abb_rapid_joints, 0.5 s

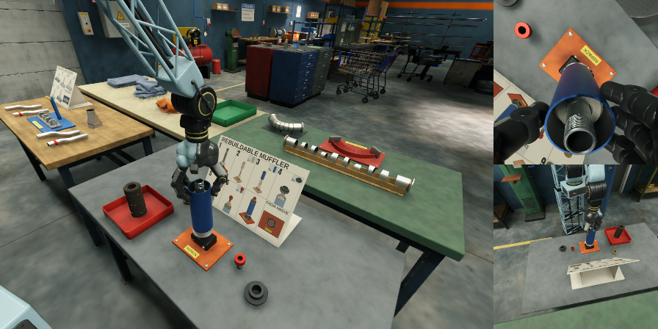R joints 13 27 1 120 0 33 -126, 594 -119 250, -1 0 -100, -40 91 1, 65, tips 0 -41 175, 30 35 177, 0 47 178, -30 36 177. Torso joints 585. Base. Camera 136 -439 702, 79 30 -54, 38 -92 4
MoveAbsJ [13.3,26.7,0.8,120.5,-0.4,33.3,-126.1], vmax, fine, tool0;
g_MoveTo 64.5;
Set_thumb [0.0,-40.8,175.4];
Set_index [30.3,35.1,177.3];
Set_middle [0.0,47.0,178.4];
Set_ring [-30.3,36.1,177.3];
Set_torso [584.6];
Set_base [0.0,0.0,0.0];

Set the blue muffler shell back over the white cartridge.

MoveAbsJ [13.4,28.4,1.0,120.9,-0.5,31.1,-126.0], vmax, fine, tool0;
g_MoveTo 49.6;
Set_thumb [0.0,-28.7,173.6];
Set_index [30.3,30.4,176.4];
Set_middle [0.0,34.3,177.0];
Set_ring [-30.3,31.2,176.4];
Set_base [-0.2,0.0,0.0];
